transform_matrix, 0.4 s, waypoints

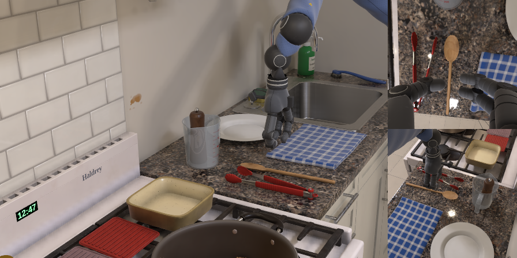R 625 -623 96, 0 0 -100, -100 -7 0, 26, tips 0 -25 159, 15 24 161, -15 24 161. Camera 2145 58 789, -79 -50 -36, -53 85 -3
matrix: 0.074 -0.997 -0.003 0.625 -0.997 -0.074 -0.002 -0.623 0.002 0.003 -1.000 0.096; gripper: 0.026; thumb: 0.000 -0.025 0.159; index: 0.015 0.024 0.161; middle: -0.015 0.024 0.161

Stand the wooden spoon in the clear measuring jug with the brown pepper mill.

matrix: 0.065 -0.998 -0.005 0.628 -0.998 -0.065 -0.001 -0.632 0.000 0.005 -1.000 -0.001; index: 0.015 0.024 0.160; middle: -0.015 0.024 0.160
